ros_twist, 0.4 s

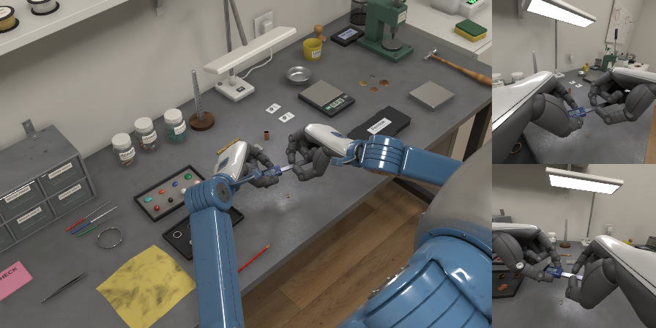R 672 -91 85, 46 41 -79, 88 -36 32, 0, tips 24 51 155, 26 78 157, 9 64 89, -14 61 79, -31 60 72. L 694 -34 89, -14 -68 -72, -87 43 -24, 9, tips 22 -44 176, 22 -87 178, 10 -62 95, -14 -58 84, -30 -58 76. Camera -69 600 1102, 57 -42 -70, -65 -76 -7

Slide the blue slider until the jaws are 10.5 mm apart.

right_twist: {linear: {x: 0.000, y: 0.000, z: 0.000}, angular: {x: 0.00, y: 0.00, z: 0.00}}
right_gripper: {position: 0.000}
right_thumb: {thumb_x: 0.000, thumb_y: 0.000, thumb_z: 0.000}
right_index: {index_x: 0.000, index_y: 0.000, index_z: 0.000}
right_middle: {middle_x: 0.000, middle_y: 0.000, middle_z: 0.000}
right_ring: {ring_x: 0.000, ring_y: 0.000, ring_z: 0.000}
right_little: {little_x: 0.000, little_y: 0.000, little_z: 0.000}
left_twist: {linear: {x: -0.007, y: -0.014, z: 0.002}, angular: {x: 0.00, y: 0.00, z: 0.00}}
left_gripper: {position: 0.000}
left_thumb: {thumb_x: 0.000, thumb_y: 0.000, thumb_z: 0.000}
left_index: {index_x: 0.000, index_y: 0.000, index_z: 0.000}
left_middle: {middle_x: -0.001, middle_y: -0.005, middle_z: -0.009}
left_ring: {ring_x: -0.002, ring_y: -0.002, ring_z: -0.005}
left_little: {little_x: -0.001, little_y: -0.002, little_z: -0.005}
